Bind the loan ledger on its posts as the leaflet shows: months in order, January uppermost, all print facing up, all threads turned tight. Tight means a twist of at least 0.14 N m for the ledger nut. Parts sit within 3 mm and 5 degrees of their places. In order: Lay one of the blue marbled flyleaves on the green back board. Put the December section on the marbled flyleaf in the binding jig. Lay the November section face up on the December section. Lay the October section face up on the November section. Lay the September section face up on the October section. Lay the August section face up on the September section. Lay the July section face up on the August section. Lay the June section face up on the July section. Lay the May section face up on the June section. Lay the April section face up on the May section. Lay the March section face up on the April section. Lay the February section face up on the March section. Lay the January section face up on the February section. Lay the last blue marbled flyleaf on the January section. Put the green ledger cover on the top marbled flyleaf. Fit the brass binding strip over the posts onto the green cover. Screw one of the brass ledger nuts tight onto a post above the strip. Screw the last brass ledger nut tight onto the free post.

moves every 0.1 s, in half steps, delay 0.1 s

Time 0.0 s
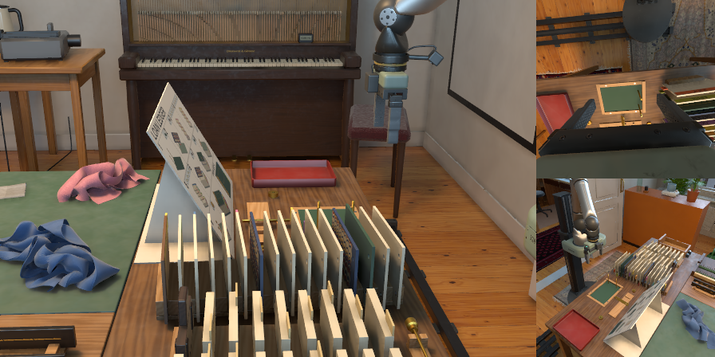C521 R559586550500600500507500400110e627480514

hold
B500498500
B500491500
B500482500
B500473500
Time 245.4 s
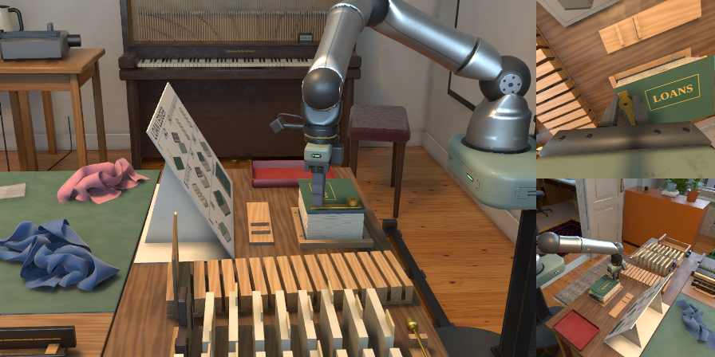C521 R525619536500600500528500596024e556527615

R500500500500598500500
R500500500500606500500
R500500500500606500500e517474479
R500500500500606500500
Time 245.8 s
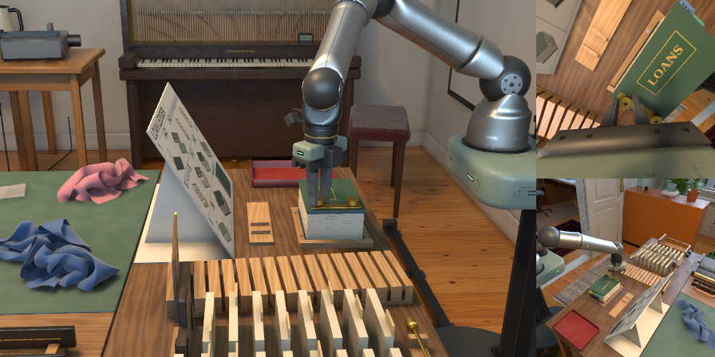C521 R525619536500600500585500552024e560521611

R500500500500608500500
R500500500500608500500
R500500500500608500500e519480477
R500500500500608500500
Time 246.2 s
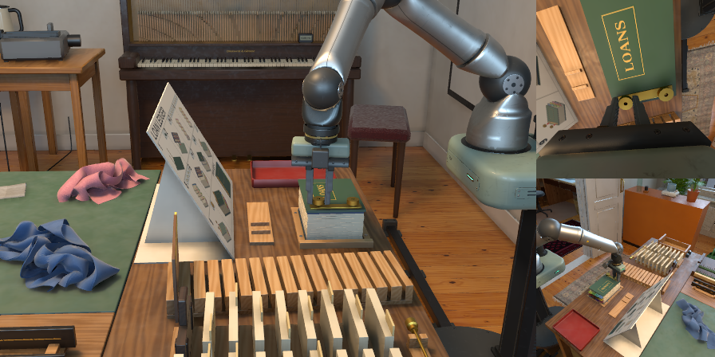C521 R526619536500600500596500472024e564516605

R500500500500606500500
R500500500500606500500
R498498500500608500500
R498498500500608500500e518486475
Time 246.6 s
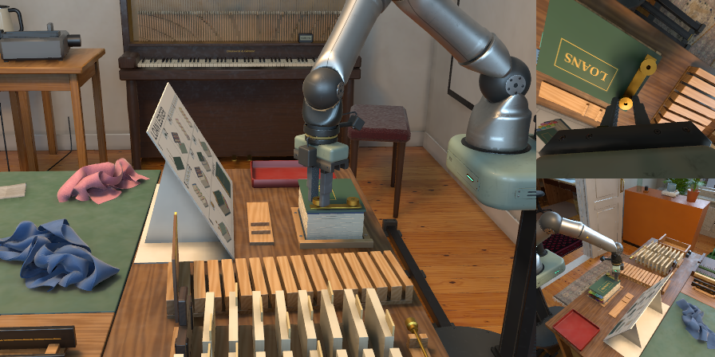C521 R526619536500600500553500415024e568512600

R498498500500606500500
R498498500500608500500
R498498500500608500500
R498498500500606500500
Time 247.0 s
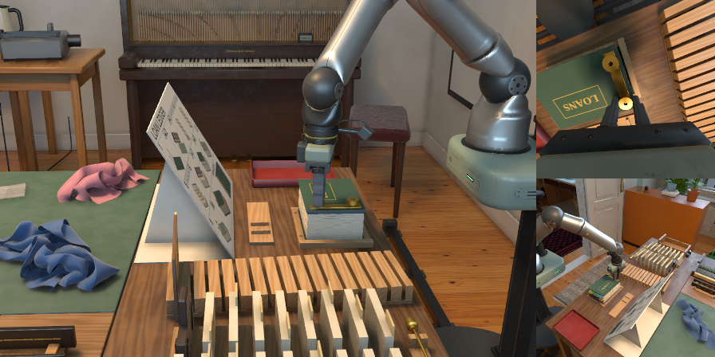C521 R526619536500600500462500407024e574508592

R498498500500606500500e518490475
R498498500500608502500
R498498500500608502500
R500498502500608500500
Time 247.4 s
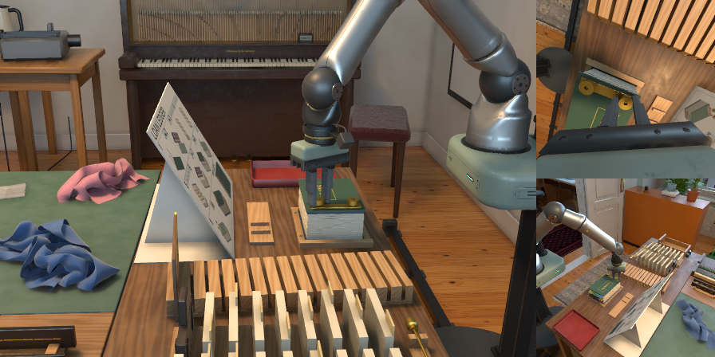C521 R526619536500600500406500466024e579506586

R500498502500604500500e519496477
R500498502502582500500
R500498502502558500500
R500498502502532500500
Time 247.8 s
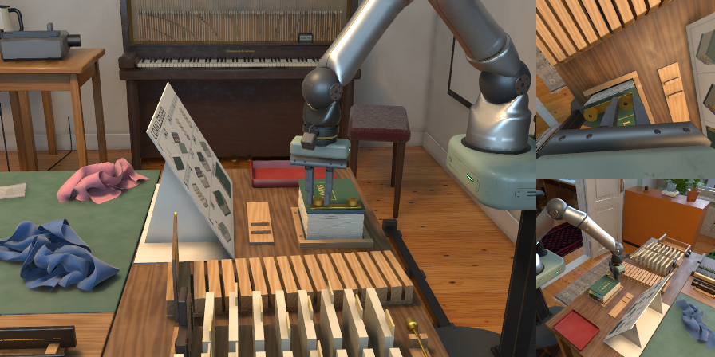C521 R525619536500600500406500534024e582506581

hold
R500498502500500500500
hold
hold
R500498502500498500510
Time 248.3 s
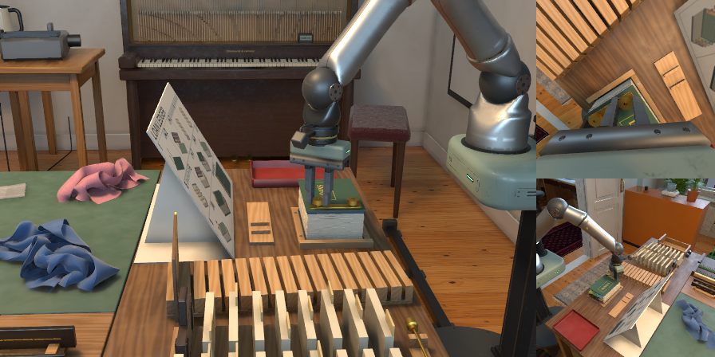C521 R525619536500600500410500543024e582506581

R500498502500498500508
hold
hold
R500500498500496500500
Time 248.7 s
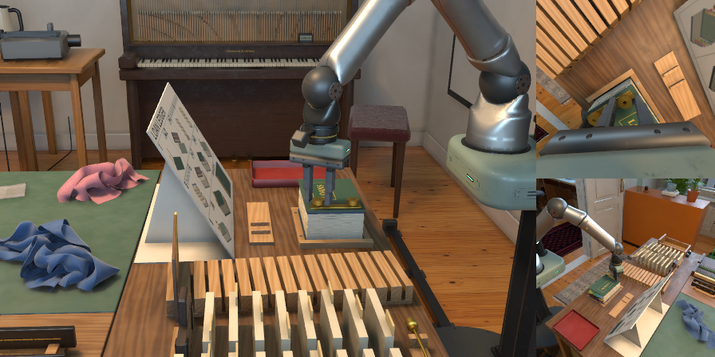C521 R525619536500600500409500542032e583505581

R500500498500476500500
R500500500500452500500
R500500500500424500500
R500502500500402500500e478504528
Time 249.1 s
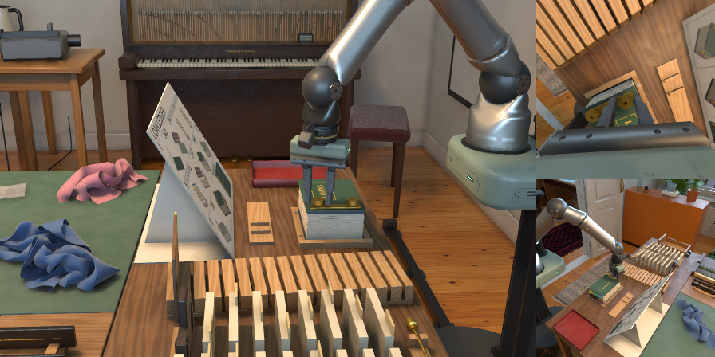C521 R525619536500600500401500516032e581506583

R500502500500394500500
R500500502500392500500
R500498500500392500500
R500500500500394500500e477512532
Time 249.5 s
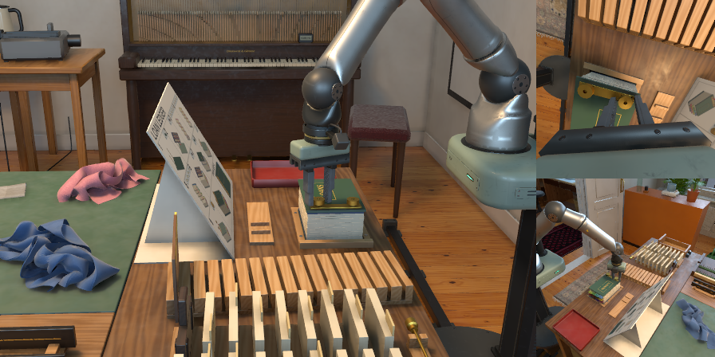C521 R525619536500600500421500439032e576507590

R500500500500394500500
R500500500500392500500
R500500500500392500500
R500502500500394500500e476516530
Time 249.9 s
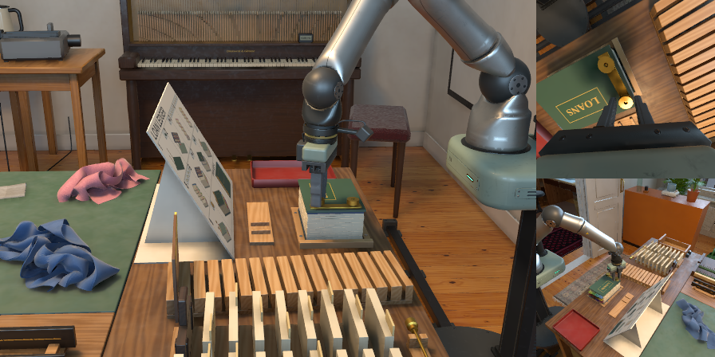C521 R525619536500600500482500402032e572509595

R500500500500394500500
R500500500500392500500
R500500500500392500500e476522530
R500500500500394500500
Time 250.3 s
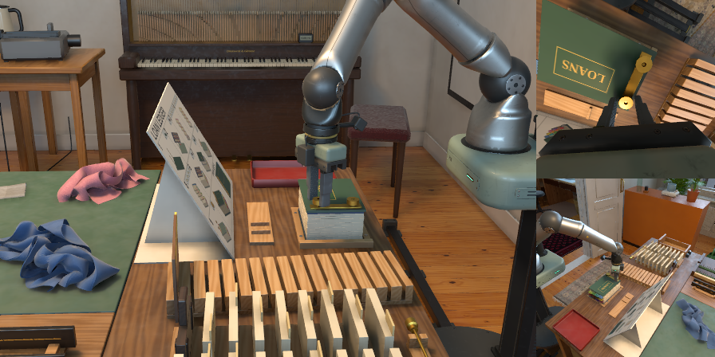C521 R525619536500600500569500428032e566514603

R500500500500394500500
R500500500500392500500
R500500500500392500500e478528526
R500502500500394500500
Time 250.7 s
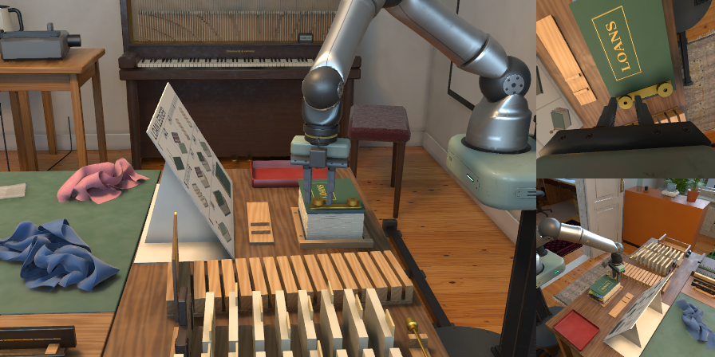C521 R525619536500600500600500502032e561519609

R500502500500394500500
R500500500500392500500e481528521
R500500500500392500500
R500500500500396500500
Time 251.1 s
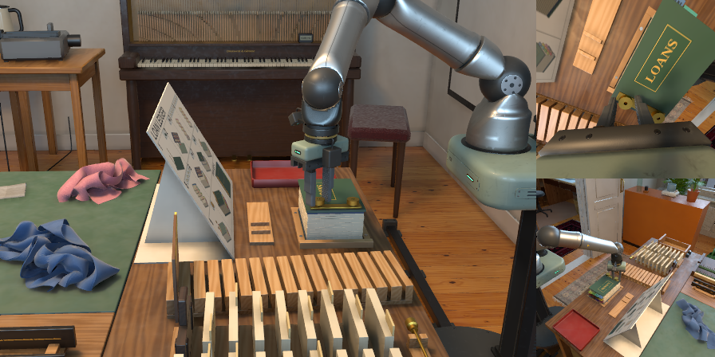C521 R525619536500600500566500576032e557526614

R500500500500416502500e486524516
R500500500500438500500
R500500500500466500500
hold
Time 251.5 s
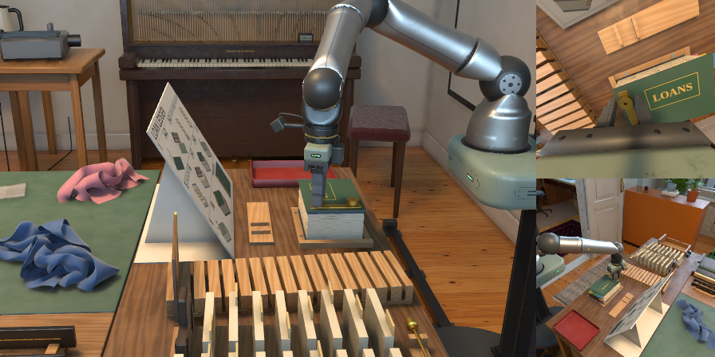C521 R525619536500600500513500599032e555529616

hold
R500500500500502500468
hold
hold
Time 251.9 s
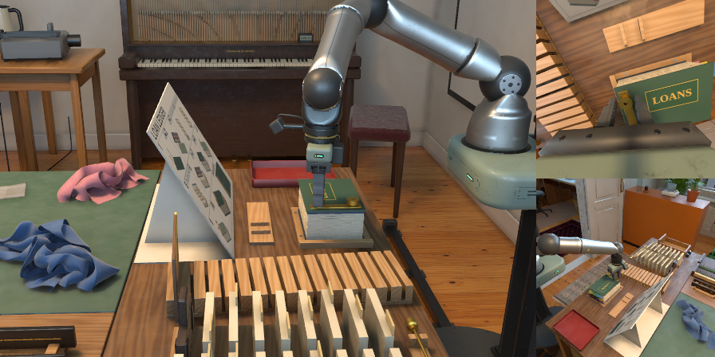C521 R525619536500600500512500599023e555529616

hold
R500500500500504500500
R500500500500522500500
R500500500500546500500
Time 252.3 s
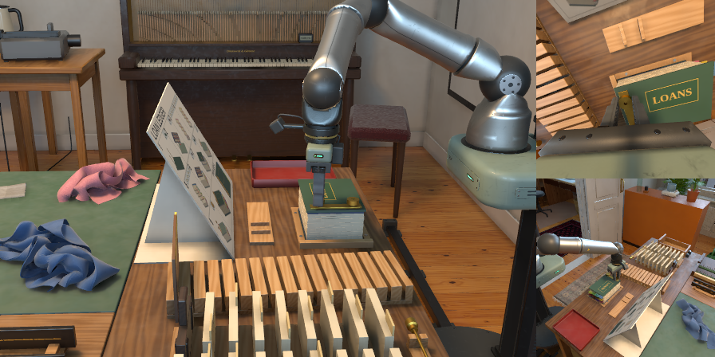C521 R525619536500600500516500599023e555529616

R500500500500574500500
R500500500500596500500e514478486
R500500500500606500500
R500500500500608500500
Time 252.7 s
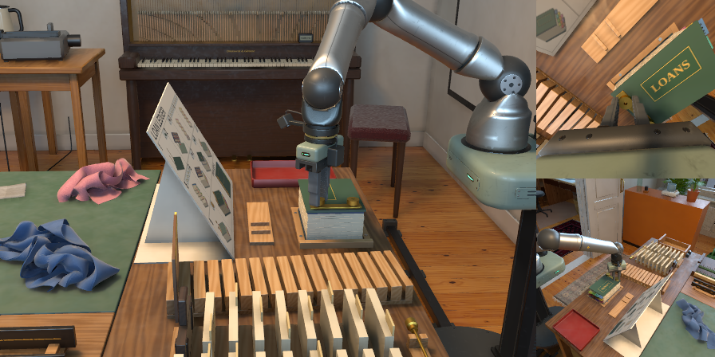C521 R525619536500600500570500571023e559524612

R500500500500606500500
R500500500500606500500e517476479
R500500500500608500500
R500500500500608500500
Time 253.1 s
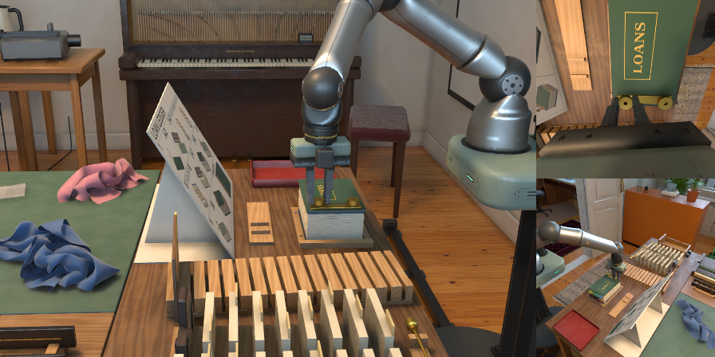C521 R526619536500600500600500496023e563518607

R500500500500606500500e518478475
R500500500500606500500
R498500500500608500500
R498500500500608500500
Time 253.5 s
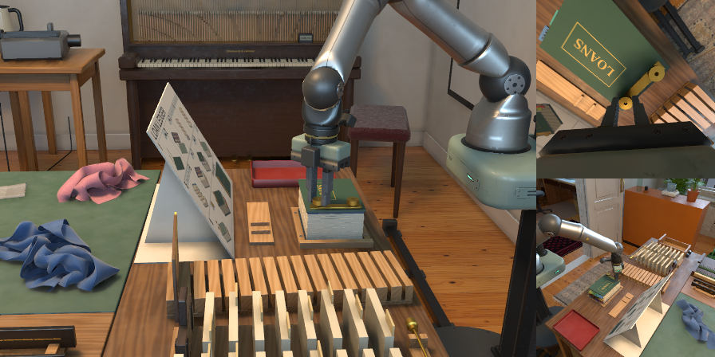C521 R526619536500600500564500423023e568512601

R498500500500608500500e520486473
R500500500502608500500
R500500500500606500500
R500500500500606500500
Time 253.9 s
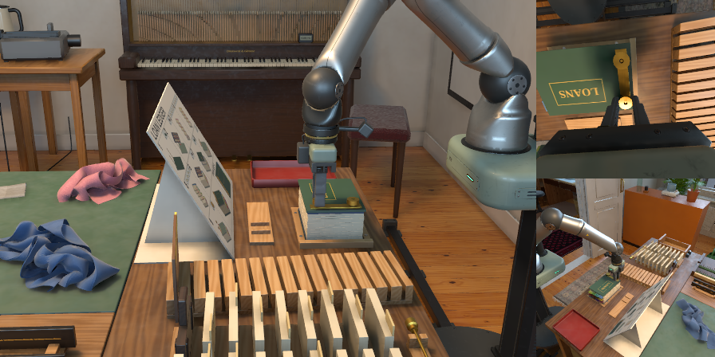C521 R525619536500600500496500400022e571510596

R500500500502608500500e518490473
R500500500500608500500
R500500500500606500500
R500500500500606500500
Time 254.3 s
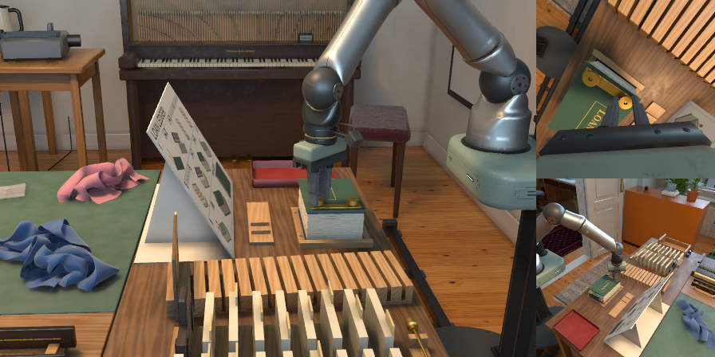C521 R525619536500600500417500444022e577507588

R500500500500608500500
R500500500500604500500e518496475
R500498500500582500500
R500498500500558500500
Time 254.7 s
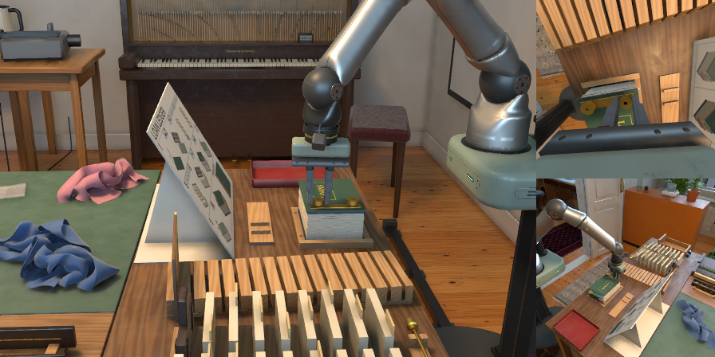C521 R525619536500600500402500520022e581506582

R500498500500532500500
hold
hold
hold
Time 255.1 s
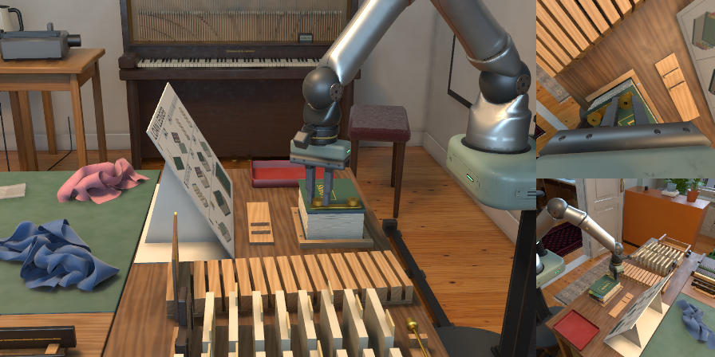C521 R526619536500600500408500539022e582506581

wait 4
R500498500500500500510
hold
R500498500
hold
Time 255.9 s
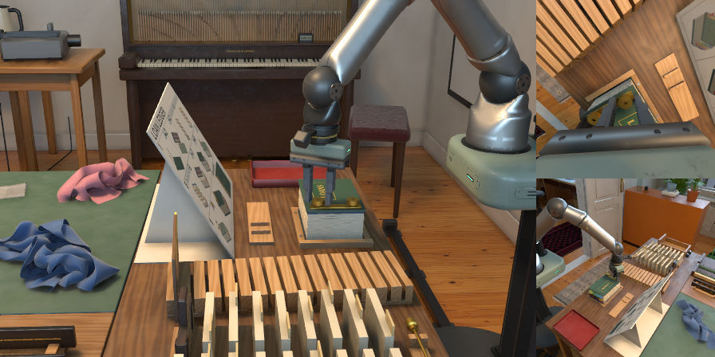C521 R525618536500600500408500539032e582505581

R500500500500490500500
R500500500500474500500
R500500500500446500500
R500500500500416500500
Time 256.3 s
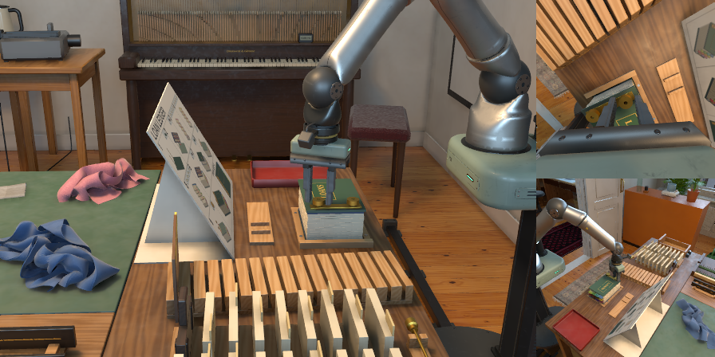C521 R525618536500600500403500525032e582505582

R500500500500398500500e476506530
R500500502500394500500
R498500502500394500500
R500500500500392500500
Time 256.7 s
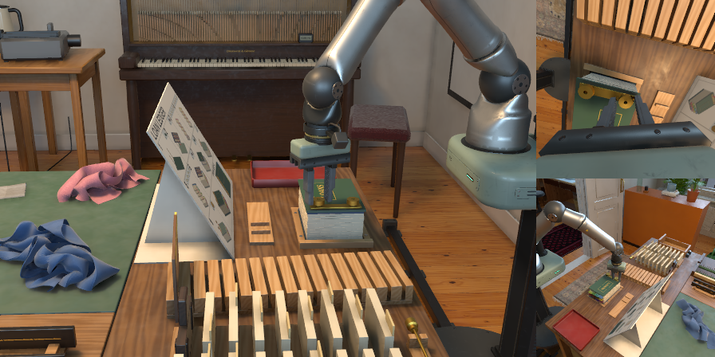C521 R525618536500600500414500450032e578506588

R500500500500392500500e476512530
R500502500500394500500
R500502500500394500500
R500500500500394500500
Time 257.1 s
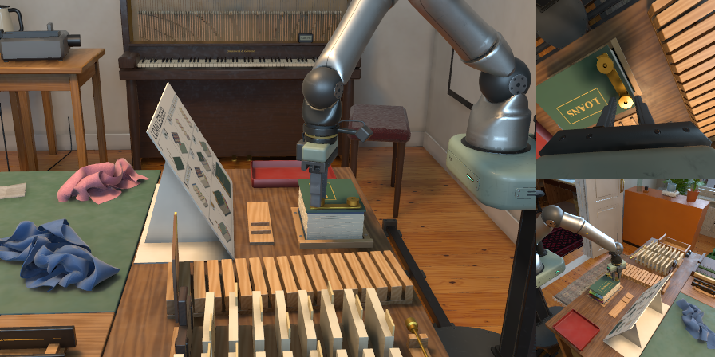C521 R525619536500600500479500402032e573509594

R500500500500392500500e476518530
R500500500500392500500
R500500500500394500500
R500500498500394500500e476522528
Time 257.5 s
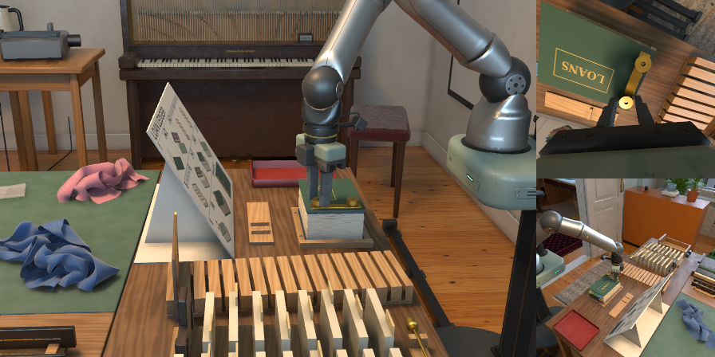C521 R525618536500600500567500425032e567513602

R500500500500392500500
R500500500500392500500
R502500500500392500500e480526525
R500500500500394500500
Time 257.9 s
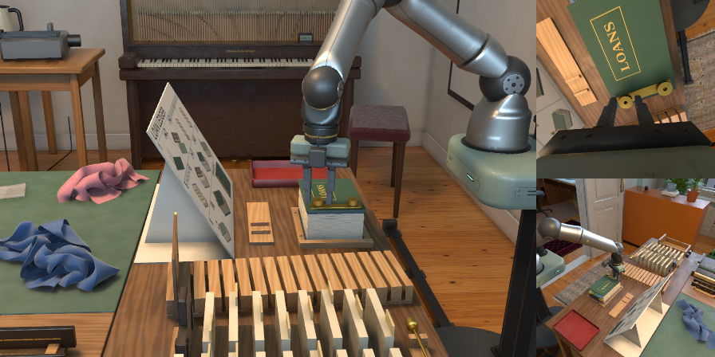C521 R526618536500600500600500500032e562519608

R498502500500394502500
R500502500500392502500e479528523
R500500500500392500500
R500500500500394500500
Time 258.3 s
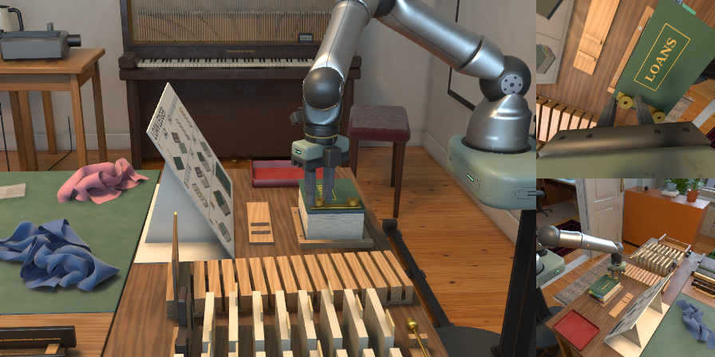C521 R525618536500600500567500574032e558525613

R502500500500394500500e485530519
R500500500500392500500
R498500500500408500500
R502500500500436500500
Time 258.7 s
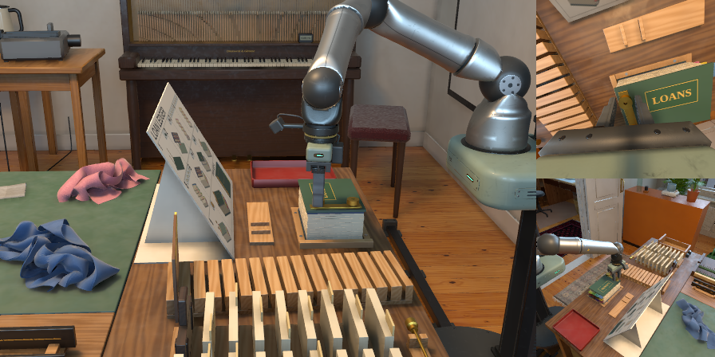C521 R525618536500600500503500600032e555529616

R500500500500462500500
hold
R500500500500498500500
hold
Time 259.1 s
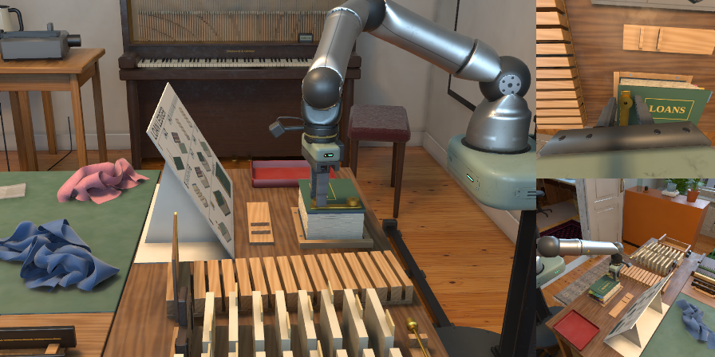C521 R525618536500600500479500598032e554531617

R500500500500500500468
hold
hold
hold
R500500500500512500500e498504502
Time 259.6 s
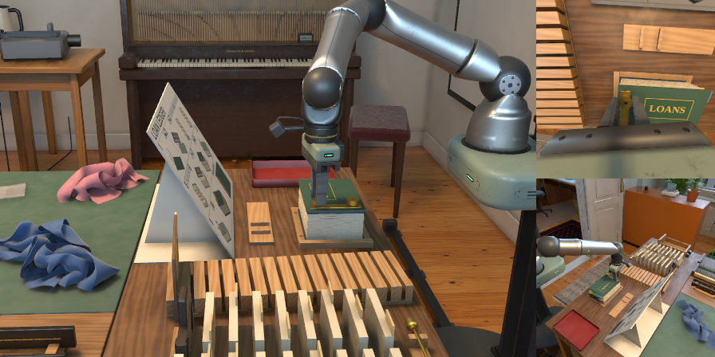C521 R525618536500600500479500598023e554531617

R500500500500534500500
R500500500500560500500
R500500500500588500500
R500500500500602500500e514474484
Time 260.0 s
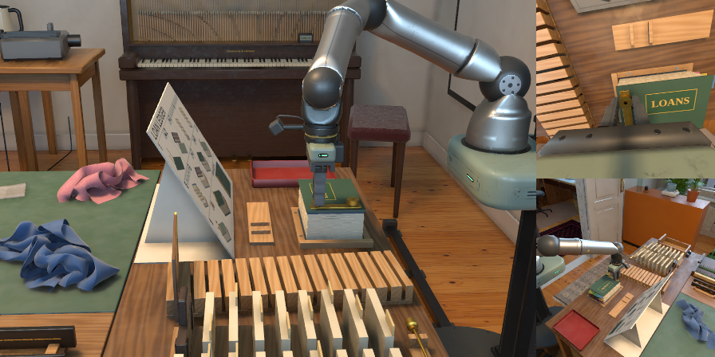C521 R525618536500600500505500600023e555530616

R500500500500606500500
R500500500500608500500
R500500500500608500500e515474479
R500500500500608500500
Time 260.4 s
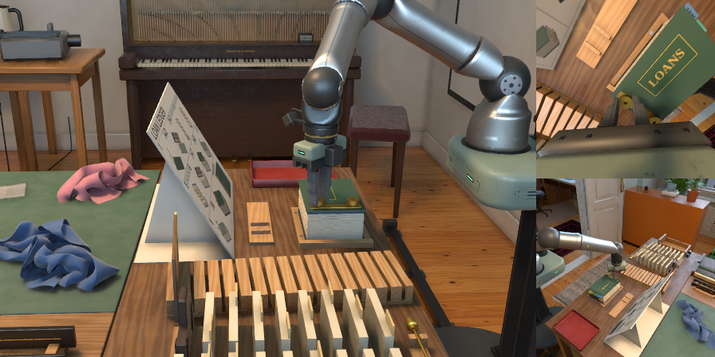C521 R525618536500600500576500565023e559523612

R500500500500608500500
R500500500500608500500e518476475
R500500500500606500500
R500500500500606500500
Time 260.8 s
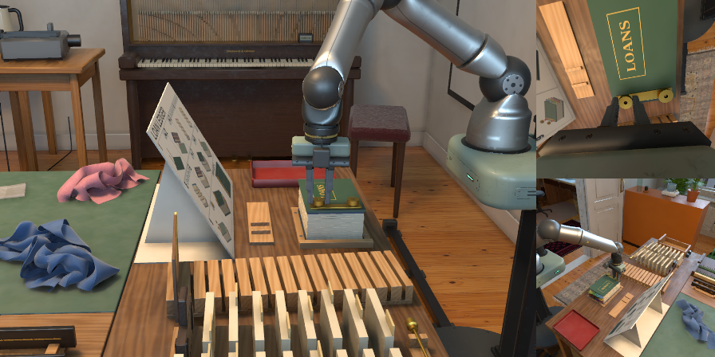C521 R526618536500600500599500487023e563518607

R500500500502608500500
R500500500500608500500e518484475
R500500500500608500500
R500500500500608500500
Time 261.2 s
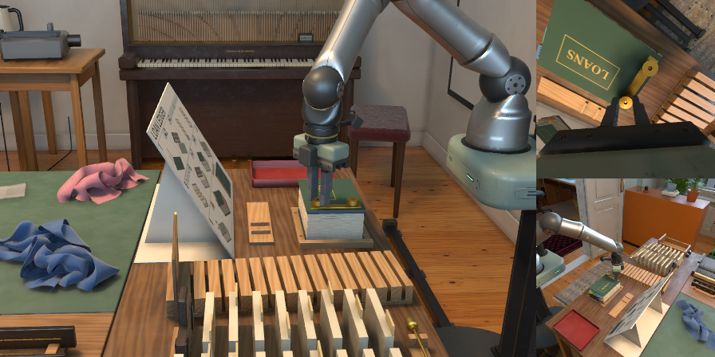C521 R526618536500600500548500412023e568512600

R500500500500606500500
R500500500500606500500
R500500500500608500500e518488475
R500500500500608500500
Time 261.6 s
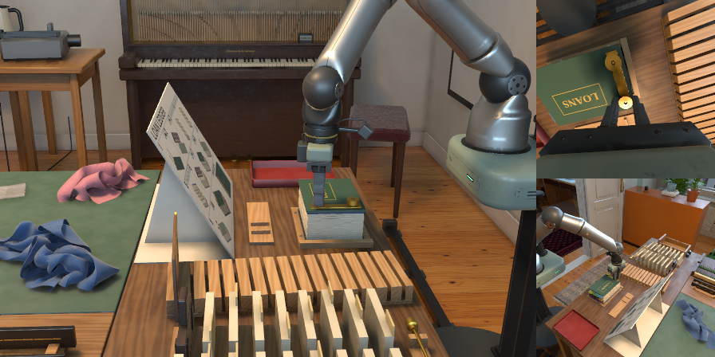C521 R526619536500600500468500405023e573509593

R500500500500606500500
R500500500500606500500
R500500500500608500500
R500500500500596500500e517494477
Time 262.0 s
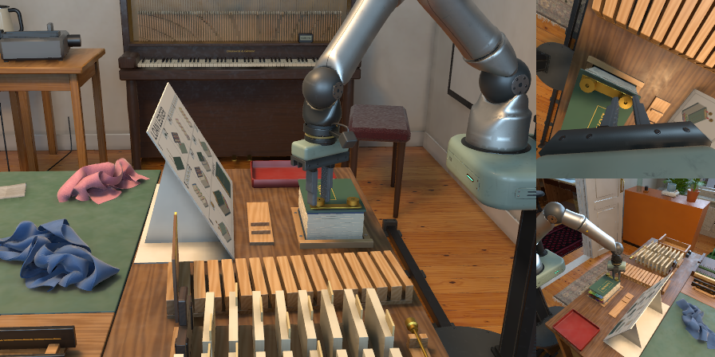C521 R526619536500600500408500460023e578506587

R500500500500572500500
R500500500500546500500
hold
hold
